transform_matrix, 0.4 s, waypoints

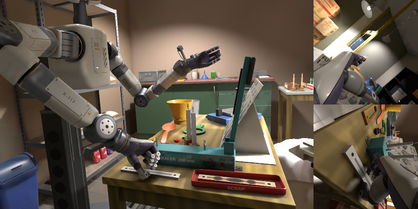R 429 -369 0, 56 -12 -82, 21 98 0, 11, tips 18 28 106, 18 64 107, 7 44 70, -10 40 62, -21 40 56. L 607 51 380, 11 -99 12, -97 -14 -22, 96, tips 15 12 123, 21 -106 124, 4 -106 125, -13 -107 122, -28 -104 102. Base. Camera 572 -985 317, -19 97 -16, 98 18 -6
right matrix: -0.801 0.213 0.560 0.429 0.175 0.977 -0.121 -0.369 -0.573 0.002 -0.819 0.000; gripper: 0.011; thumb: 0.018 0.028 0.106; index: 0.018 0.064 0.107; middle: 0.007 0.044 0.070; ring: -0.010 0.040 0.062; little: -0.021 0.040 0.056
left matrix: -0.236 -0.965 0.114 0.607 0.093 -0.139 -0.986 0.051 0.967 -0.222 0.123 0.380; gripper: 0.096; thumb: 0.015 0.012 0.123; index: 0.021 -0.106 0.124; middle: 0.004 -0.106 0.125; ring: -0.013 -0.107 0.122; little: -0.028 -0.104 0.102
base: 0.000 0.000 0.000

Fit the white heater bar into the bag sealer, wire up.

right matrix: -0.800 0.212 0.562 0.429 0.175 0.977 -0.120 -0.369 -0.574 0.002 -0.819 0.022; gripper: 0.000; thumb: 0.018 0.032 0.105; index: 0.019 0.059 0.106; middle: 0.007 0.044 0.066; ring: -0.009 0.040 0.058; little: -0.021 0.040 0.053
